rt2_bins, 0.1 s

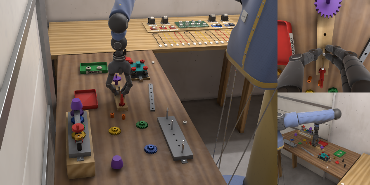R 690 -197 44, 0 -1 -100, -100 -2 0, 9, tips 0 -17 176, 15 15 178, -15 16 178. Base. Camera 884 1310 915, -17 -85 -50, -98 18 2

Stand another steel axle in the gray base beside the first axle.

0 128 128 128 128 128 128 252 128 129 128 128 127 128 128 128 128 128 128 128
